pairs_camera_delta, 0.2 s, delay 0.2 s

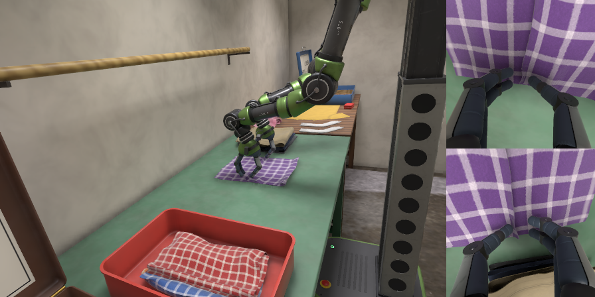R 194 29 1342, -4 92 40, -90 -20 38, 24, tips 0 -21 145, 12 20 147, -12 20 146. L 101 104 1156, -4 92 39, 91 20 -37, 24, tips 0 21 145, 12 -20 147, -12 -20 147. Base. Camera 521, -10 -94 -33

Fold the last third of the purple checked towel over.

R: position x=-15 y=-15 z=+3 rotation rx=+1.1 ry=-1.1 rz=+2.8 grip=+1 thumb thumb_x=+0 thumb_y=+0 thumb_z=+0 index index_x=+0 index_y=+0 index_z=+0 middle middle_x=+0 middle_y=+0 middle_z=+0 | L: position x=-15 y=-14 z=+3 rotation rx=+1.1 ry=-1.0 rz=+2.8 grip=-1 thumb thumb_x=+0 thumb_y=+0 thumb_z=+0 index index_x=+0 index_y=+0 index_z=+0 middle middle_x=+0 middle_y=+0 middle_z=+0 | base forward=+0 left=+0 turn_left=+0.0
